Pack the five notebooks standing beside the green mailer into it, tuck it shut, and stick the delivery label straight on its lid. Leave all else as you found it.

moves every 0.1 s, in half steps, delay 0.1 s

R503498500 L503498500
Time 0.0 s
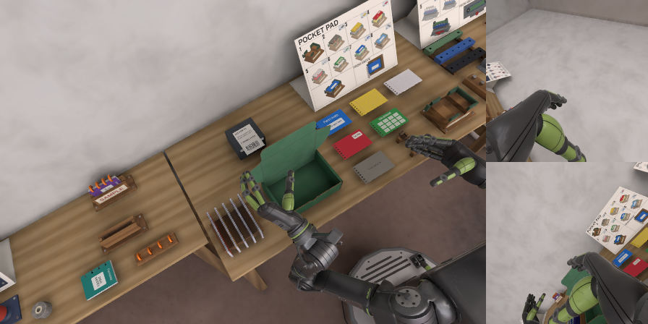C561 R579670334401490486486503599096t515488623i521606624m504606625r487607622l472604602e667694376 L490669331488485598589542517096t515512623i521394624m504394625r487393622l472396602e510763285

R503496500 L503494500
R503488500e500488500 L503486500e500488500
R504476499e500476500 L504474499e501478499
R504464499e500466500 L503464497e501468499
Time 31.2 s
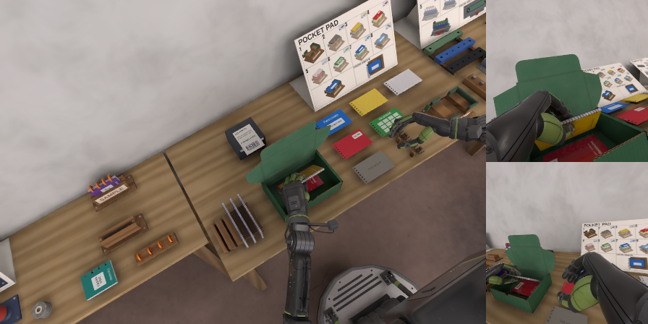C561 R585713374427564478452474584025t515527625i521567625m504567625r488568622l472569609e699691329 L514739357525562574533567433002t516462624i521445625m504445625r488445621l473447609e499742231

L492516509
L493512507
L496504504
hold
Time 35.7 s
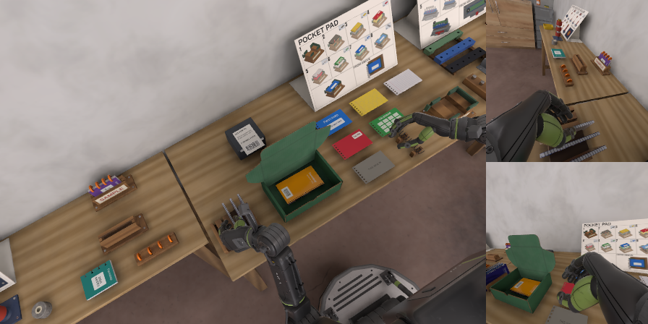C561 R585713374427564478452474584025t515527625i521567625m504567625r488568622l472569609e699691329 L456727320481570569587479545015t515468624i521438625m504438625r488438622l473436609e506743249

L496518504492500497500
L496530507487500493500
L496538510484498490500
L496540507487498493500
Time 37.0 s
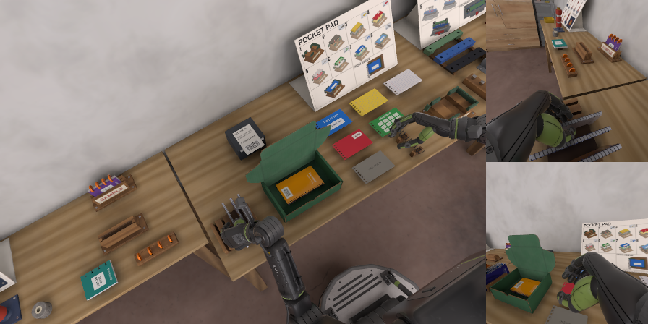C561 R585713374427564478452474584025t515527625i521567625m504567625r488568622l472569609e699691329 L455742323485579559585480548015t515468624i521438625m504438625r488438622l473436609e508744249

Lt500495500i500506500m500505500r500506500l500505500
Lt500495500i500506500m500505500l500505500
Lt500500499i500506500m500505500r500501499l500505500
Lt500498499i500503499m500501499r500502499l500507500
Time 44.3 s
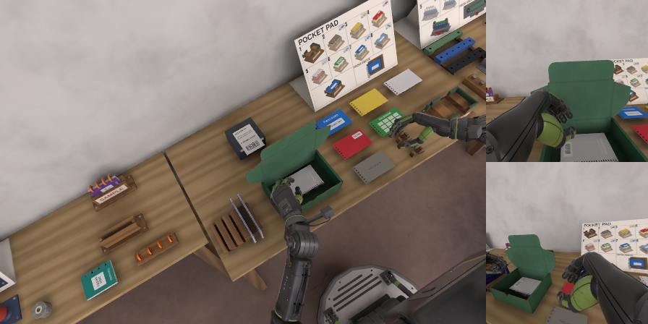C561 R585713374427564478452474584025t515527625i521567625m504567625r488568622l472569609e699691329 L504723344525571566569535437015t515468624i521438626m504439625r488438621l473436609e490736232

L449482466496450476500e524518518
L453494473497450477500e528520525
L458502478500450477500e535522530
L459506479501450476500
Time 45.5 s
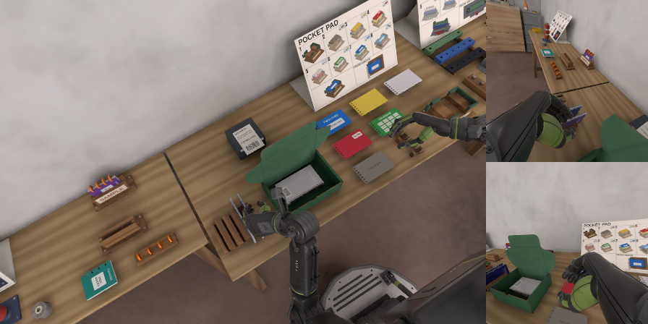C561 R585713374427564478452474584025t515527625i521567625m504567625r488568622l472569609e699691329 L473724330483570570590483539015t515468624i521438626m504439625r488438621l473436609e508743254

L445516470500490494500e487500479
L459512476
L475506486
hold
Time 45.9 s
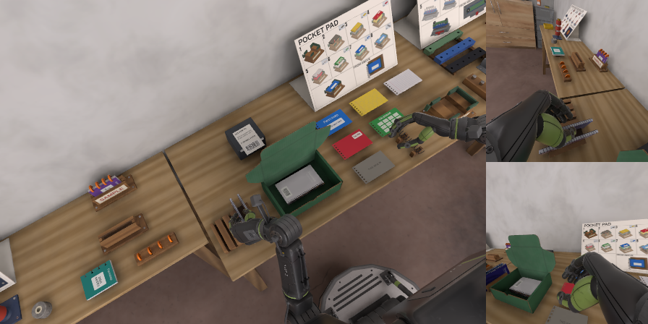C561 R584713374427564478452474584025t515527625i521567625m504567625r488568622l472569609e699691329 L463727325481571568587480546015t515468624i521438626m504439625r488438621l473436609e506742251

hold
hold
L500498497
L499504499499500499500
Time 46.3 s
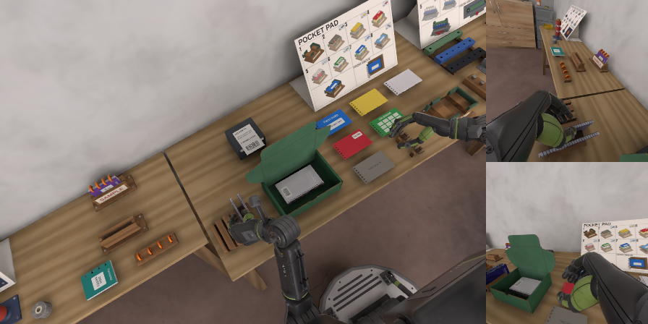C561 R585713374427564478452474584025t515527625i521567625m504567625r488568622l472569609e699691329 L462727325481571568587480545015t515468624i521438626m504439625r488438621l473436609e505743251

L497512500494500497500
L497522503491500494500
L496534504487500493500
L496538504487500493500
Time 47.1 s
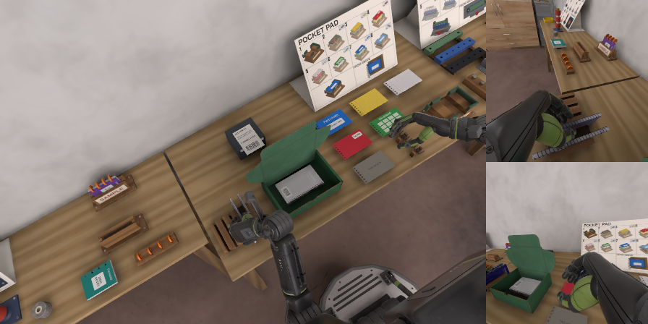C561 R585713374427564478452474584025t515527625i521567625m504567625r488568622l472569609e699691329 L461740326486579560585479548015t515468624i521438626m504439625r488438621l473436609e507743251

L499508499
hold
L500498497
hold
Lt500495500i500506499m500504500r500504500l500505500
hold
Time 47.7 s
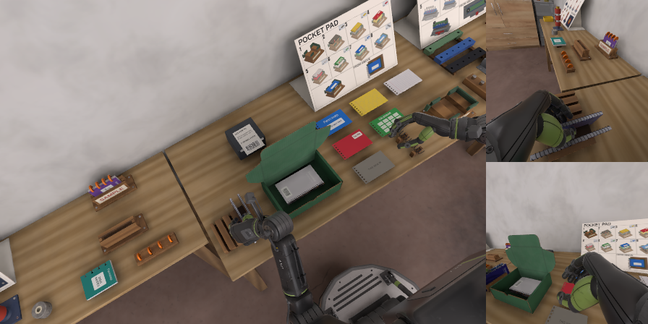C561 R585713374427564478452474584025t515527625i521567625m504567625r488568622l472569609e699691329 L461742327486579560585479548015t515468624i521438626m504439625r488438621l473436609e508744250

Lt500495500i500506500m500504501r500504500l500505500
Lt500495500i500504500m500504500r500505500l500505500
Lt500499500i500504500m500505500l500505500
Lm500501500r499500500l500506500
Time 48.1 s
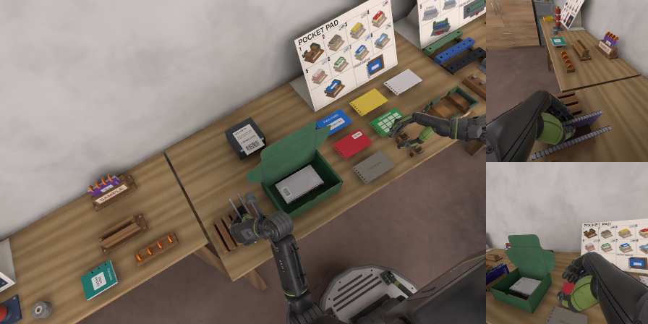C561 R585713374427564478452474584025t515527625i521567625m504567625r488568622l472569609e699691329 L461742327486579560585479548005t515464625i521444626m504443626r488442622l472442609e508744250

Lt500492497i499502499m500501499r500501500
Lt501486495i499503498m501501498r500501499l501501500
Lt502483494i499505498m501503498r501502499l501501500
L500498497500500500500r500502499l501502499
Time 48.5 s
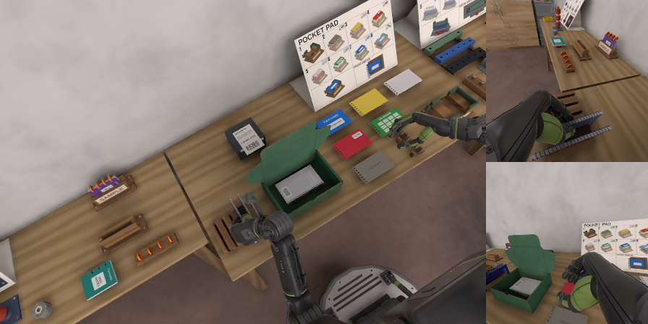C561 R585713374427564478452474584025t515527625i521567625m504567625r488568622l472569609e699691329 L461742327486579560586479548004t515464624i521446625m504444625r487443622l472445610e507744250

L500492497501500504500i500506498
L503480497500500511500e490496496
L504464499499498521500
L504452499499498530500
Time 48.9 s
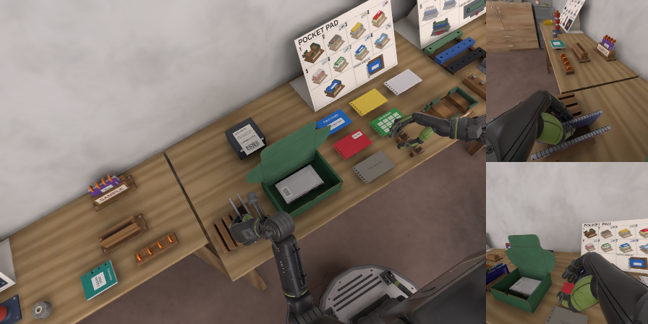C561 R585713374427564478452474584025t515527625i521567625m504567625r488568622l472569609e699691329 L461740326483579560587483547003t515463624i521446625m504444625r487443621l472445609e507743250

L503442494500506531500t501486495
L501436484499520527500
L499430476496534524500i499509497e456486456
L497426472497542523500e446480441
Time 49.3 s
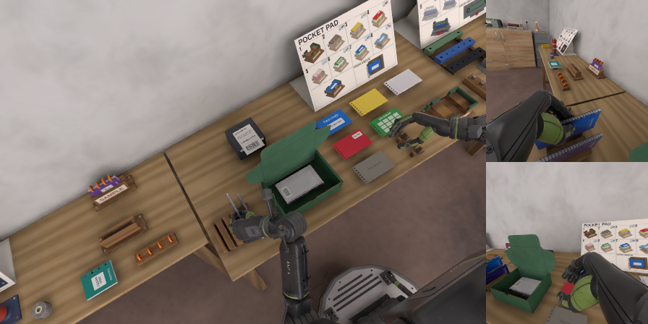C561 R585713374427564478452474584025t515527625i521567625m504567625r488568622l472569609e699691329 L462728325470574560591503541002t516462624i521445626m504444625r487445621l472447609e502742247

L501430473499546524500
L511438480499546524500
L528458494500546525500
L545482511504546527500
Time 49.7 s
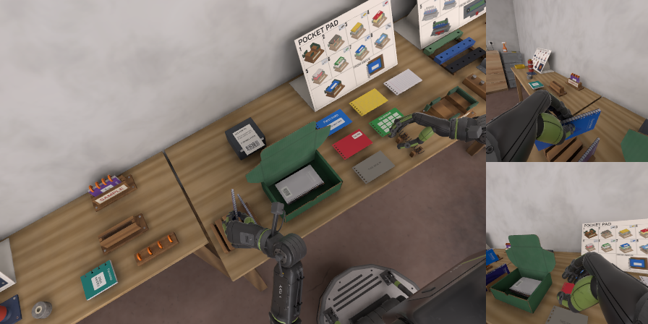C561 R584713374427564478452474584025t515527625i521567625m504567625r488568622l472569609e699691329 L463713321478570568597521509002t516462624i521445626m504445625r487445621l472447609e492737234

L554496520507546527500
L558500521509546525500e494488438
L559502522507546524500e489482443
L558502524507546524500e486478452
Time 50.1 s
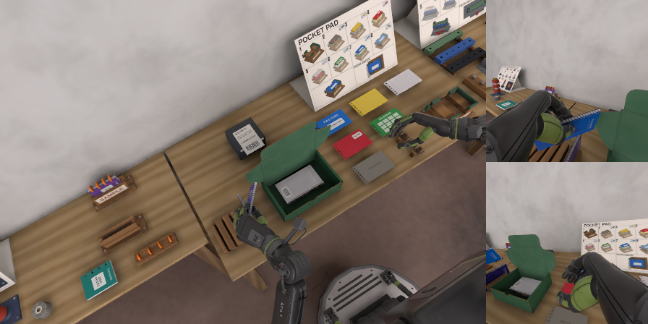C561 R585713374427564478452474584025t515527625i521567625m504567625r488568622l472569609e699691329 L475711325490564576588541477002t516462624i521445626m504445625r487445621l472447609e490735220

L558504527509546525500t500488496i499509496e486476463
L562508531507546527500e486480477
L569516535507542524500e490490499
L574528542506536520500e501506518
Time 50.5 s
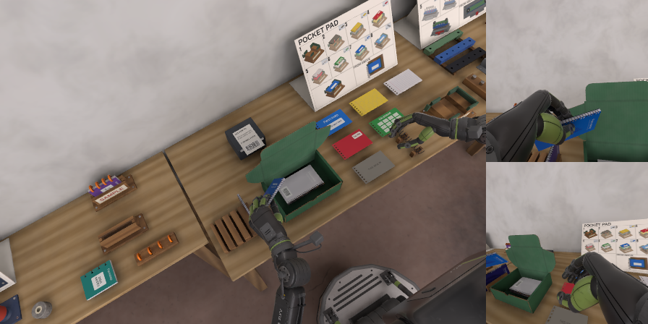C561 R585713374427564478452474584025t515527625i521567625m504567625r488568622l472569609e699691329 L489712331506559580566558452002t516462624i521445625m504445625r487445621l472447609e487731212

L577536548503530517500e510518532
L577538551504526516500e516522541
L571536545504524513500
L561532538503520511500
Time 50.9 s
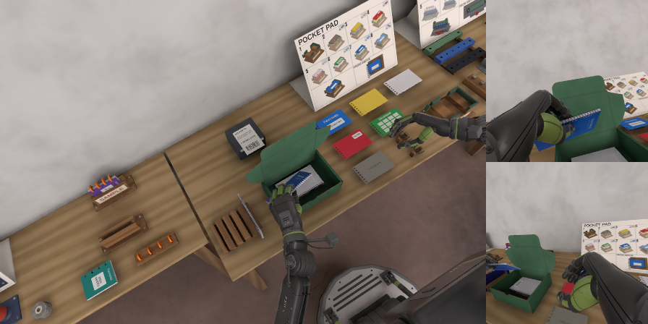C561 R585713374427564478452474584025t515527625i521567625m504567625r488568622l472569609e699691329 L506719341517558580544568441002t516462624i521445625m504445625r487445621l472447609e489734219

L547526530503516508500
L533516521501512504500
L518508510500506503500
L507502501501502501500
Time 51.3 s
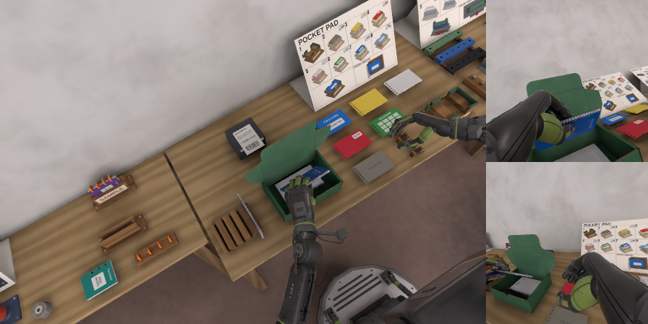C561 R585713374427564478452474584025t515527625i521567625m504567625r488568622l472569609e699691329 L518725348523558578531572438002t516462624i521445625m504445625r487445621l472447609e491736225

Lt499488496m500502500
hold
hold
hold
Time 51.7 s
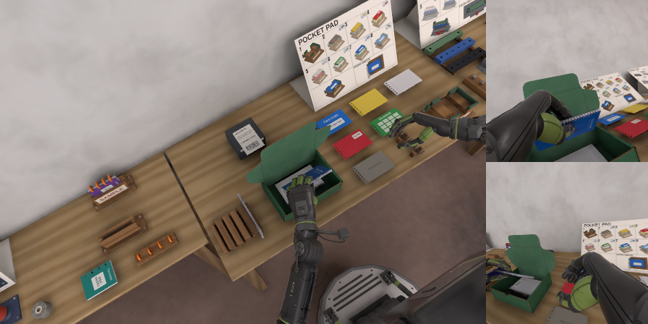C561 R585713374427564478452474584025t515527625i521567625m504567625r488568622l472569609e699691329 L519726349523558578530572438002t516462624i521445625m504445625r487445621l472447609e492737226

L494508503
L490520510
L486532520
L482542524
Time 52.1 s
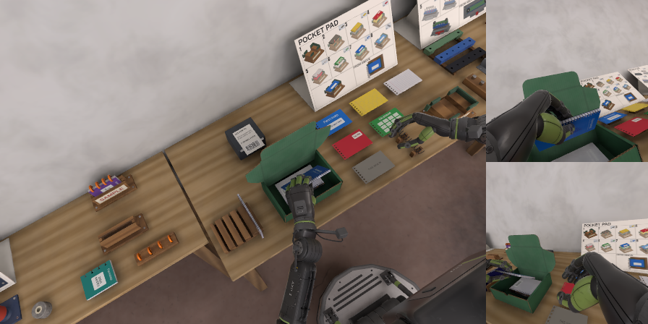C561 R585713374427564478452474584025t515527625i521567625m504567625r488568622l472569609e699691329 L518728350523558578530572438002t516462624i521445625m504445625r487445621l472447609e492737226

L482542524499500499500
L485536521
L487526516
L490518513
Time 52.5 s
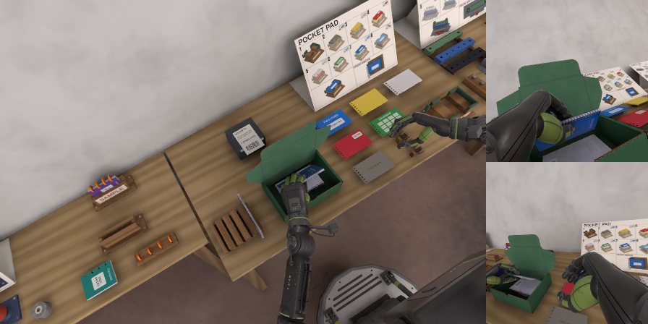C561 R585713374427564478452474584025t515527625i521567625m504567625r488568622l472569609e699691329 L514737356524558578530571437002t516462624i521445625m504445625r487445621l472447609e495739229

L490512510
L493510507
L497506503
hold
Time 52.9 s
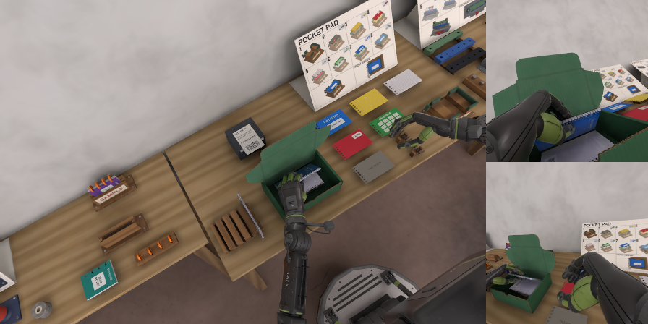C561 R585713374427564478452474584025t515527625i521567625m504567625r488568622l472569609e699691329 L512741359524558578530572437002t516462624i521445625m504445625r487445621l472447609e495740232

hold
Lt499491497i500507497m500501499
Lt500497499i500502499
L499498499t500501500i500499500m500499500r500499500l500499500
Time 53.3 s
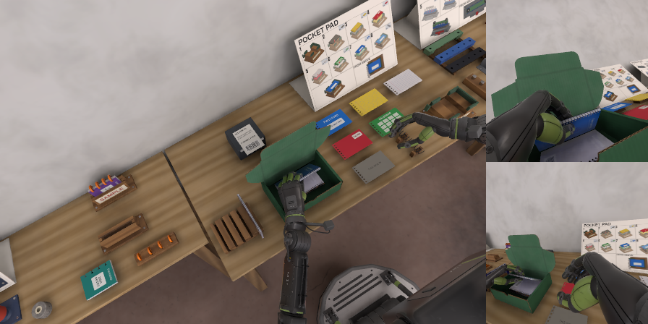C561 R585713374427564478452474584025t515527625i521567625m504567625r488568622l472569609e699691329 L512741359523558578530572437002t516462624i521444625m504445625r487445621l472447609e496740232

Lt500503500i500497500m500497500r500496500l500498500
Lt500505500i500495500m500494500r500494500l500494500
Lm500495500
hold
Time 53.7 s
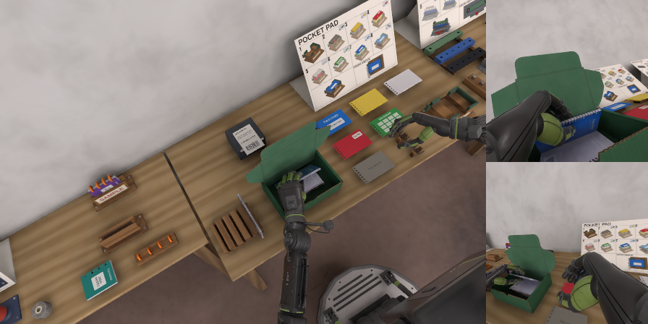C561 R585713374427564478452474584025t515527625i521567625m504567625r488568622l472569609e699691329 L512741359523558578530571437010t516466624i521440625m504440625r487441621l473443609e496740232

hold
L500496497
L503494492494500497500
L506492486487500493500
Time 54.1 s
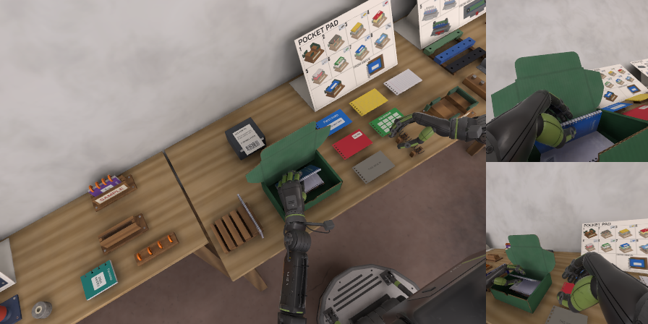C561 R585713374427564478452474584025t515527625i521567625m504567625r488568622l472569609e699691329 L512741359524559577531571437014t516468624i521439625m504439625r487439621l473441609e496740232

L507486482484498490500
L508476480482498490500
L508458480480498489500e449458511
L501440479480494486500e449456514
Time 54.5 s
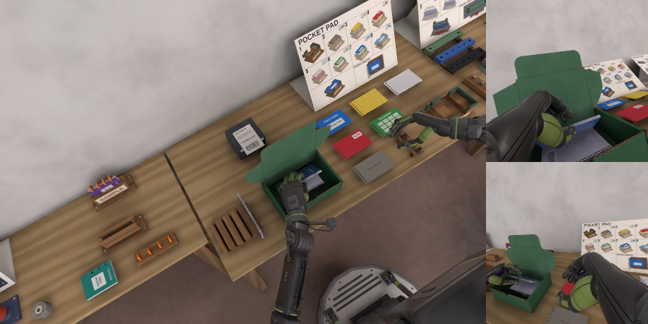C561 R585713374427564478452474584025t515527625i521567625m504567625r488568622l472569609e699691329 L514738355527567569536560428014t516468624i521439625m504439625r487439621l473441609e489735232

L480440469483482480500r500499500l500495500
L460444461486468475500
L448452453490458473500t499500500
L443460452493454473500
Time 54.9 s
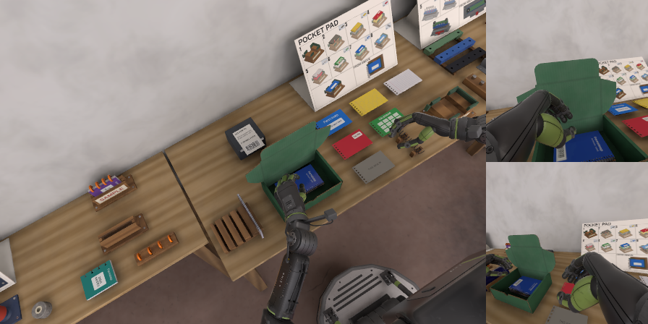C561 R585713374427564478452474584025t515527625i521567625m504567625r488568622l472569609e699691329 L509726348527571566557543430014t516468624i521439625m504439625r487438621l473437609e483730232

L445470459496454473500t499501500r500500501
L450480468496452473500e520518511
L459492476499452473500e527522524
L466500480500452475500e535528532
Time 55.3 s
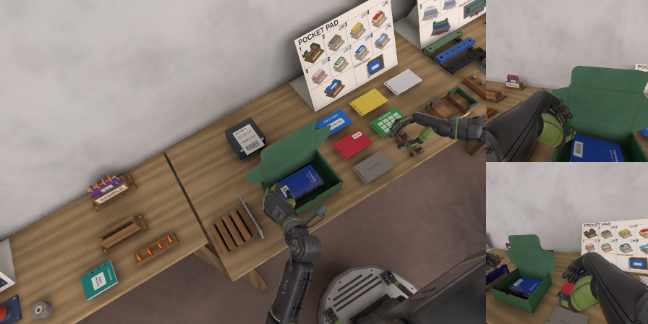C561 R585713374427564478452474584025t515527625i521567625m504567625r488568622l472569609e699691329 L497720340517569571585526455015t515468624i521439625m504439625r487438622l473436609e486733232

L470504485499450476500e540530542
L472504486499450476500
L472506486499450476500
L472506486500450477500
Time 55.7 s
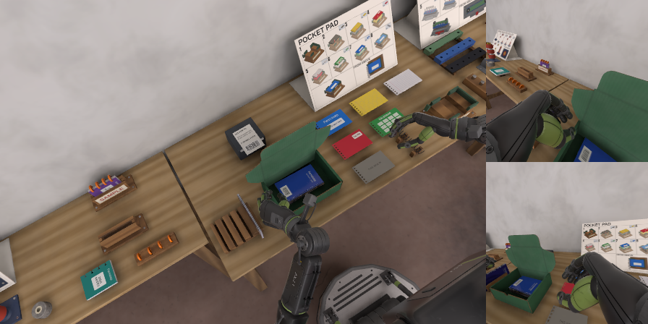C561 R585713374427564478452474584025t515527625i521567625m504567625r488568622l472569609e699691329 L490721337503567574599507489015t515468624i521439625m504439625r487438622l472436609e494738240

L472506486501452476500
L472506486500452475500e527502552
L467506485499452476500e520496554
L463506483499454479500e517494545
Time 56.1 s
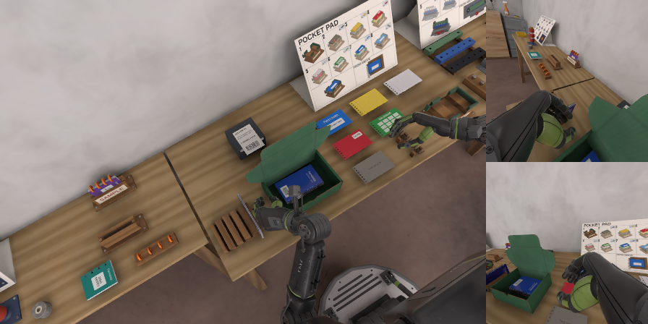C561 R585713374427564478452474584025t515527625i521567625m504567625r488568622l472569609e699691329 L483722334489568572596489526015t515468624i521439625m504439625r487438622l473436609e502741251

L452512478499468484500e506498514
L443516472500484492500e491500483
L450516473500494497500
L466508480
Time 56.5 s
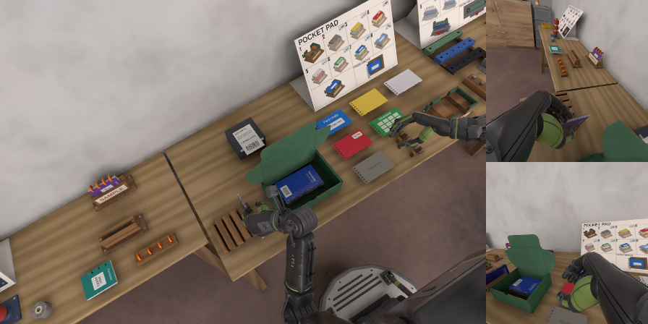C561 R585713374427564478452474584025t515527625i521567625m504567625r488568622l472569609e699691329 L472726330481570569587480545015t515468624i521439625m504439625r487438622l473436609e503740254

L484502490500500500500
L496500496
hold
hold
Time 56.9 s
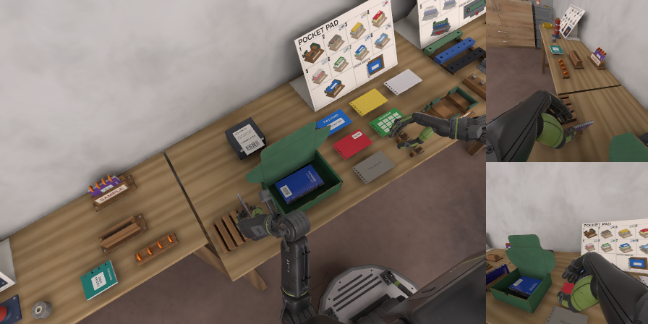C561 R585713374427564478452474584025t515527625i521567625m504567625r488568622l472569609e699691329 L469727328481570568587480545015t515468624i521439625m504439625r487438622l473436609e502741251

L499508499497500497500
L496518501493500496500
L496530504487500493500
L496540507486500492500
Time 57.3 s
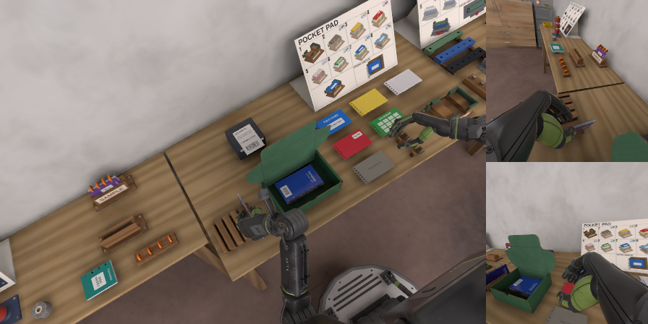C561 R585713374427564478452474584025t515527625i521567625m504567625r488568622l472569609e699691329 L468730328483574565586480546015t515468624i521439625m504439625r487438622l473436609e502741252

L496540504490500493500
L496538501493500496500
L497532500e501504490
L497524500
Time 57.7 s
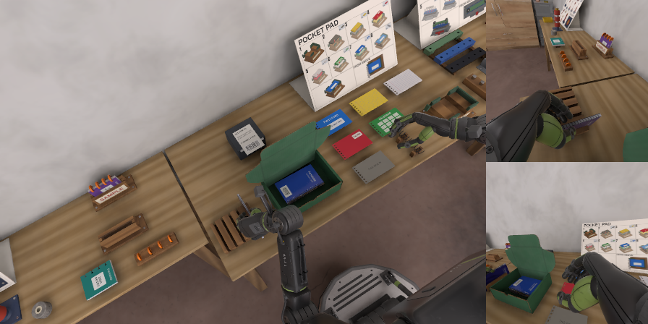C561 R585713374427564478452474584025t515527625i521567625m504567625r488568622l472569609e699691329 L468739330486579560586479547015t515468624i521439625m504439625r487438622l473436609e503741252

L499512499
hold
hold
hold
Lt500496500i500505500m500505500r500506500l500504500
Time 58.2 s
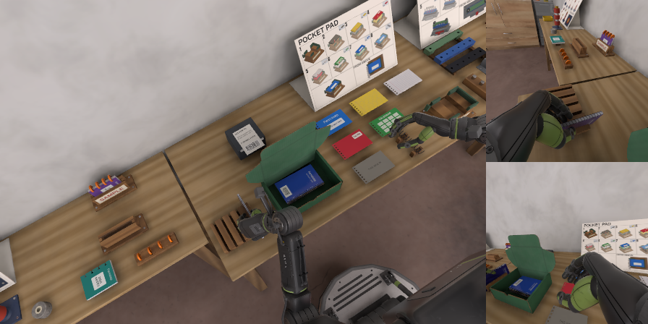C561 R585713374427564478452474584025t515527625i521567625m504567625r488568622l472569609e699691329 L468742330486579560586479547015t515468624i521439625m504439625r487438622l473436609e504742251

hold
Lt500496500i500506500m500505500r500506500l500505500
Lt500496500i500506500m500505500r500506499l500505500
Lt500501500i500506500m500505500r500501499l500505500
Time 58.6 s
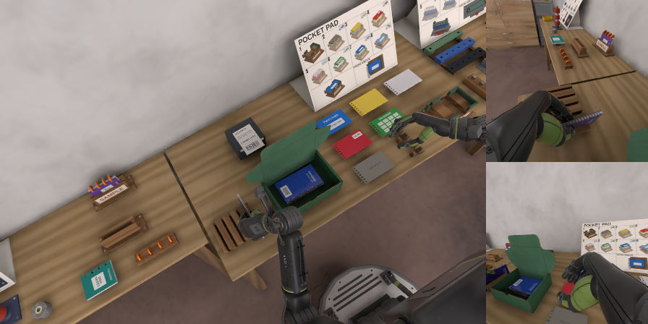C561 R585713374427564478452474584025t515527625i521567625m504567625r488568622l472569609e699691329 L468742330486579560586479547007t515466624i521444626m504444625r487443622l472440609e504742251

Lm500503500l500505500
L500500497t501493498i500503498m500500499r501502499l500506500
Lt502486496i500503498m500500499
Lt502482494i500504497m500502498l501501500
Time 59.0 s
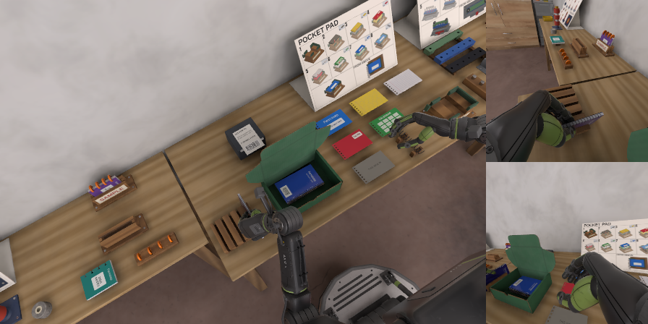C561 R585713374427564478452474584025t515527625i521567625m504567625r488568622l472569609e699691329 L468742330486579560586479547005t515467624i521448625m504446625r487445621l472446609e504742250

Lt502484495l501502499
L501492499500500503500t501485495i499506497m500504498r500503499
L501480499500498511500i499506498
L501464499500498523500
